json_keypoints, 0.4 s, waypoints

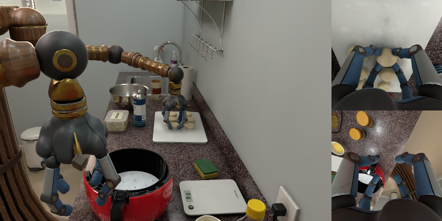R 658 -401 1198, 0 0 -100, -99 17 0, 72, tips 0 -45 179, 46 0 179, 0 46 178, -46 0 179. L 707 466 942, 0 0 -100, -45 -89 0, 47, tips 0 33 179, 33 0 179, 0 -34 179, -35 0 179. Base. Camera 908 -778 1567, -18 90 -40, 98 20 2
{"right": {"points": [657.8, -401.5, 1318.5, 703.3, -409.0, 1198.6, 613.0, -393.7, 1198.4], "thumb": [0.0, -45.4, 178.8], "index": [45.6, 0.0, 178.8], "middle": [0.1, 45.8, 178.4], "ring": [-45.7, 0.1, 178.6]}, "left": {"points": [707.1, 466.6, 1061.6, 692.2, 436.3, 941.6, 722.2, 496.4, 941.5], "thumb": [0.0, 33.2, 178.5], "index": [32.9, 0.0, 178.6], "middle": [0.0, -33.5, 178.9], "ring": [-34.6, 0.0, 178.5]}, "base": [0.0, 0.0, 0.000]}

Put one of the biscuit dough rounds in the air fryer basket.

{"right": {"points": [657.7, -401.5, 1318.4, 703.2, -409.0, 1198.6, 612.9, -393.7, 1198.3], "thumb": [0.0, -45.5, 178.8], "index": [45.4, 0.0, 178.8], "middle": [0.1, 45.9, 178.4], "ring": [-45.8, 0.1, 178.6]}, "left": {"points": [704.9, 450.4, 1140.1, 690.3, 421.0, 1020.2, 719.5, 478.9, 1020.0], "thumb": [0.0, 32.3, 178.0], "index": [31.0, 0.0, 178.3], "middle": [0.1, -32.0, 178.4], "ring": [-33.3, 0.0, 178.1]}, "base": [0.2, 0.0, 0.000]}
